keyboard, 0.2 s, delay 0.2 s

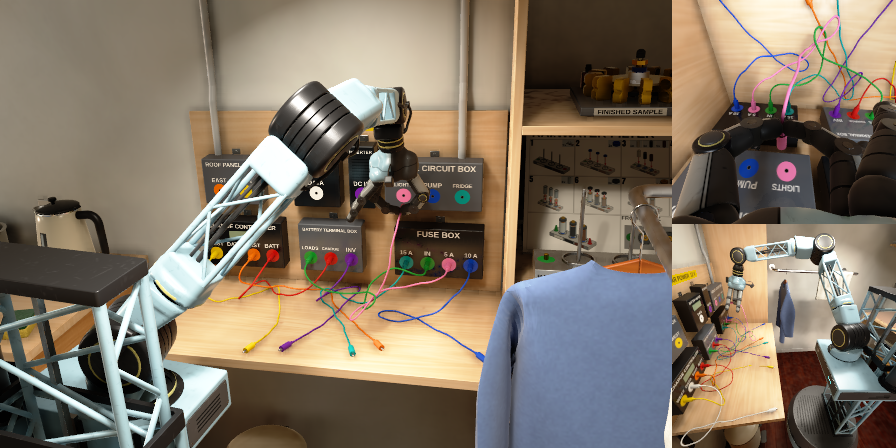R 128 549 1516, 11 98 19, -96 6 26, 0, tips 0 -14 159, 30 117 163, 0 8 161, -30 116 164. Base. Camera 836, -2 35 94, 100 5 0

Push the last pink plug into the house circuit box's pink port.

> d1 f2 w7
